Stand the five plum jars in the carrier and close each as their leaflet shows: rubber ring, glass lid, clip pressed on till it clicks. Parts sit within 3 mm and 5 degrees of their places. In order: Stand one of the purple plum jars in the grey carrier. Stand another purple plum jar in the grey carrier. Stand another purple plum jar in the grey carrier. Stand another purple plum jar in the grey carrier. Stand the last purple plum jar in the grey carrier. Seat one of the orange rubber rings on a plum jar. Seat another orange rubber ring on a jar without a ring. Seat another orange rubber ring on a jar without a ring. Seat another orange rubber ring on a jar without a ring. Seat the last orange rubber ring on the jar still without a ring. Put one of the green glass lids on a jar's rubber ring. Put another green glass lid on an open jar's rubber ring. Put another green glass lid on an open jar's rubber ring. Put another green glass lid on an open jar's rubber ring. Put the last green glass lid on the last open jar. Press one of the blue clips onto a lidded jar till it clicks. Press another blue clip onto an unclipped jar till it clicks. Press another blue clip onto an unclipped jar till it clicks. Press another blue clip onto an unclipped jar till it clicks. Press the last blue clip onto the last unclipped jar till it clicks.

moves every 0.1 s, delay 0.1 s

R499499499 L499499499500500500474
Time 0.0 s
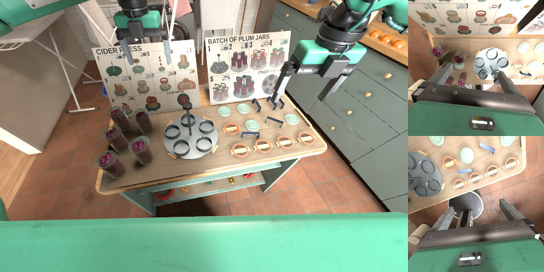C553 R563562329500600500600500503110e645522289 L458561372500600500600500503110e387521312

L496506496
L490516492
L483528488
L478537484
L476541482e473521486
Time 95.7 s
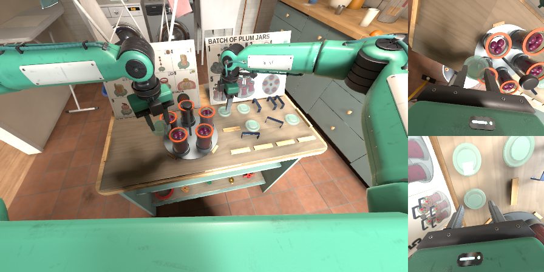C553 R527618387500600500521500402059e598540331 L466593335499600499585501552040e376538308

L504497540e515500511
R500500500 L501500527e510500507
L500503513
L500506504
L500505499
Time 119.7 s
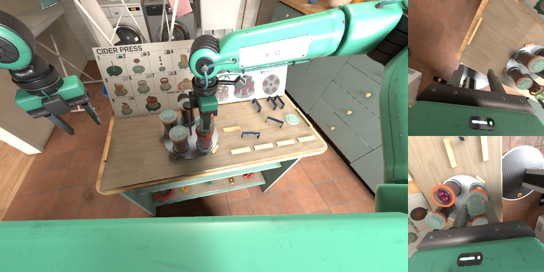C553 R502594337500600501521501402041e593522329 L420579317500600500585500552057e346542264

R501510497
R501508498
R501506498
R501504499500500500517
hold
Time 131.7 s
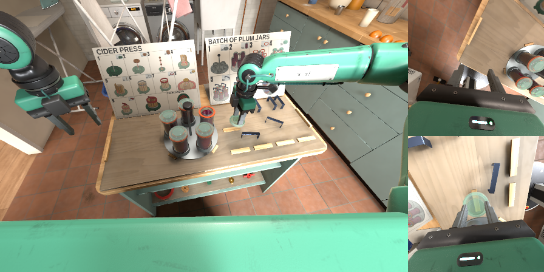C553 R537613360500600501521501402041e619535321 L420579317500600500585500552057e346542264

R472466475
R471467477
R466469486e473481509
R463474498e466484512
R462483515e462492515
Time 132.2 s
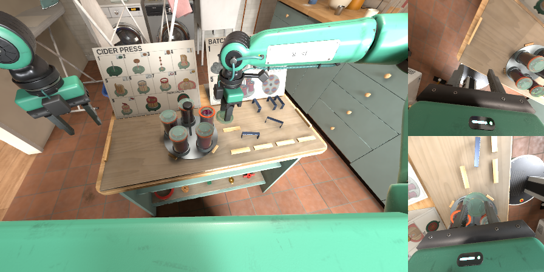C553 R520596349500600501521501402041e609525324 L420579317500600500585500552057e346542264

R466493527
R477499527
R488501519
R496503509
R500505502
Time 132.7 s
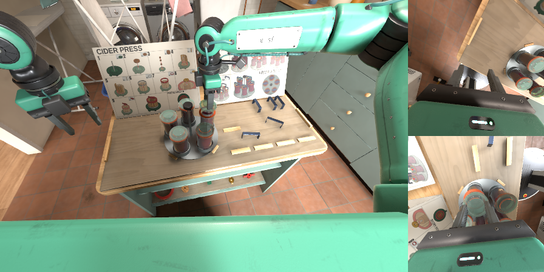C553 R505592359500600500521500402041e593524329 L420579317500600500585500552057e346542264

R501505500
hold
R501500499
hold
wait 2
R502505499
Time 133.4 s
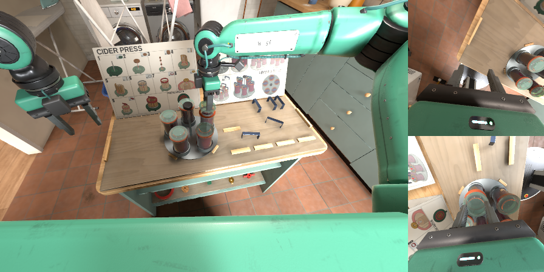C553 R505594360500600500521500402041e593526330 L420579317500600500585500552057e346542264

R502510500
R502511500
R502508499
R501505498
R501503499500500500517
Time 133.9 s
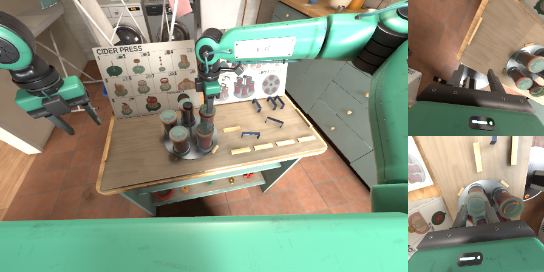C553 R505599360500600500521501402041e593528331 L420579317500600500585500552057e346542264

R501502499
hold
hold
hold
hold
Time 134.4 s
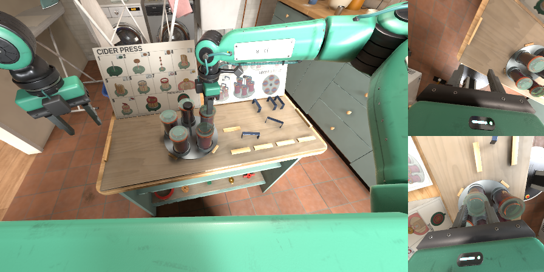C553 R505599360500600501521501402041e593528331 L420579317500600500585500552057e346542264

hold
hold
R502498499
R507492501500498500500
R514486502500495500500
R521489503500490500500
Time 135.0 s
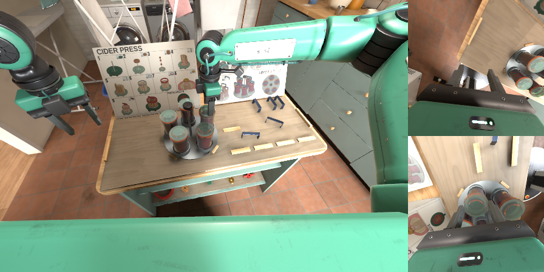C553 R506599360500600500523500403058e594528330 L420579317500600500585500552057e346542264

R524496503500485500500
R526502503500482500500e518504494
R525506502501482500528
R525508500501482500500
R525510498500482500500
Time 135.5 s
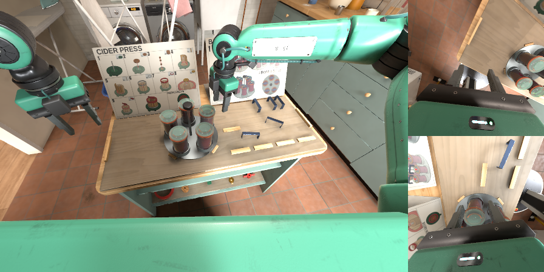C553 R517597362500600500545500411058e604529327 L420579317500600500585500552057e346542264

R524510497500482500500
R524511496500482500500
R523511494500483499500
R523511492500483499500
R522511491500482500500
